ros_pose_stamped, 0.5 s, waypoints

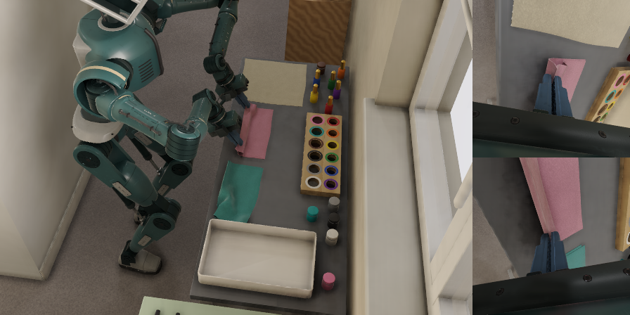R 432 -94 39, 53 0 -85, 85 0 53, 2. L 430 99 36, 53 1 -85, 85 0 53, 3. Base. Camera 625 -1363 1399, -10 66 -75, 99 16 0
right_pose: {position: {x: 0.4319, y: -0.0941, z: 0.0393}, orientation: {x: 0.678, y: 0.681, z: 0.197, w: 0.196}}
right_gripper: {position: 0.0023}
left_pose: {position: {x: 0.4298, y: 0.0993, z: 0.0358}, orientation: {x: 0.677, y: 0.682, z: 0.201, w: 0.192}}
left_gripper: {position: 0.0025}
base: {forward: 0.0000, left: 0.0000, turn_left: 0.000}

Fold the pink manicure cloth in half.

right_pose: {position: {x: 0.4140, y: -0.0948, z: 0.0274}, orientation: {x: 0.671, y: 0.674, z: 0.220, w: 0.217}}
right_gripper: {position: 0.0024}
left_pose: {position: {x: 0.4126, y: 0.0989, z: 0.0239}, orientation: {x: 0.671, y: 0.674, z: 0.225, w: 0.212}}
base: {forward: 0.0000, left: -0.0002, turn_left: 0.000}
